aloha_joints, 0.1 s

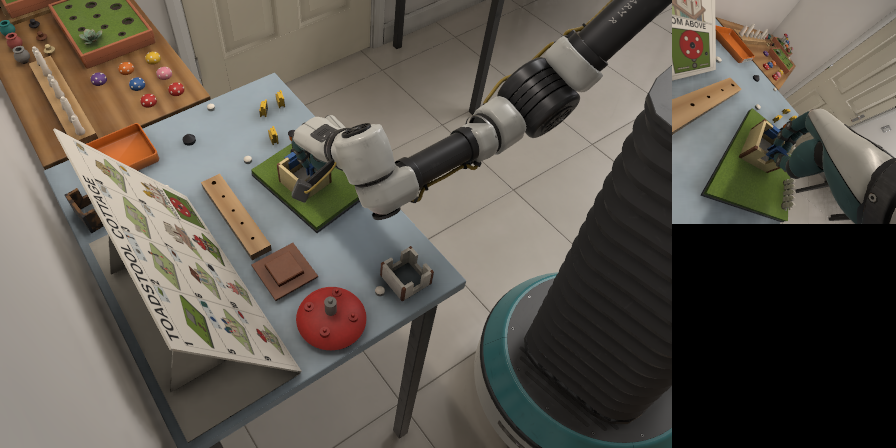R joints 31 16 59 -38 -93 80, 469 -513 892, -18 -24 -95, -4 -97 25, 6, tips 15 37 124, 25 59 125, 7 58 124, -10 43 56, -22 42 51. Torso joints 402. Base. Camera 914 57 1684, -39 -45 -80, -74 67 -2
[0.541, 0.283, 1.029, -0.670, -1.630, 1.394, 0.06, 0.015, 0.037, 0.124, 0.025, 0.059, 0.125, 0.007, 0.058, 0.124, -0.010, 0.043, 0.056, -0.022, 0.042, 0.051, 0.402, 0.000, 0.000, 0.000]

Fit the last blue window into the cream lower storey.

[0.537, 0.284, 1.035, -0.667, -1.632, 1.392, 0.00, 0.018, 0.058, 0.116, 0.022, 0.046, 0.121, 0.006, 0.048, 0.120, -0.010, 0.043, 0.055, -0.021, 0.042, 0.051, 0.402, 0.000, 0.000, 0.000]
